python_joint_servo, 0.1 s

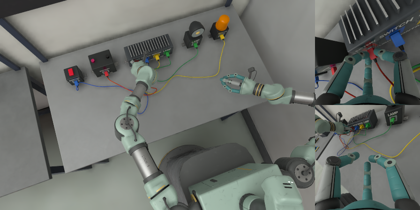R joints 91 76 -119 126 7 -14 -129, 489 -241 140, 68 59 -43, 1 -60 -80, 20, tips 0 -31 147, 10 6 146, -10 5 146. L joints 82 16 -103 59 -149 63 -46, 762 155 51, 65 13 -74, 2 -99 -15, 8, tips 0 26 145, 3 -1 146, -7 -1 147. Torso joints 404. Base. Camera 245 227 1129, 23 -10 -97, -34 -94 2
right.servo_j([1.594, 1.330, -2.074, 2.202, 0.124, -0.239, -2.259])
right.gripper.move(0.020)
right.move_thumb(0.000, -0.031, 0.147)
right.move_index(0.010, 0.006, 0.146)
right.move_middle(-0.010, 0.005, 0.146)
left.servo_j([1.423, 0.277, -1.794, 1.024, -2.592, 1.101, -0.800])
left.gripper.move(0.008)
left.move_thumb(0.000, 0.026, 0.145)
left.move_index(0.003, -0.001, 0.146)
left.move_middle(-0.007, -0.001, 0.147)
torso.move(0.404)
base.move(0.000, 0.000, 0.000)

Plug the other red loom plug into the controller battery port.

right.servo_j([1.594, 1.326, -2.074, 2.196, 0.126, -0.237, -2.259])
right.move_middle(-0.010, 0.006, 0.146)
left.servo_j([1.406, 0.242, -1.778, 0.920, -2.565, 1.056, -0.838])
left.gripper.move(0.027)
left.move_thumb(0.000, 0.002, 0.135)
left.move_index(-0.027, 0.016, 0.118)
left.move_middle(0.027, 0.016, 0.118)
